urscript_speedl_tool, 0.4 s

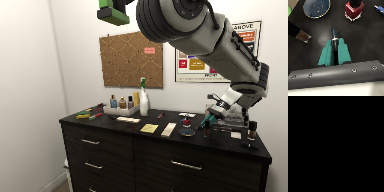R 319 341 741, -69 71 -12, -18 0 98, 16. Base. Camera 361, -1 22 98, 100 5 0

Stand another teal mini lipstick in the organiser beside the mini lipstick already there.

speedl(in_tool([0.057, -0.008, -0.103, 0.22, -0.58, -0.28]), a=5)
rq_move(230)
set_base([0.000, 0.000, 0.000])
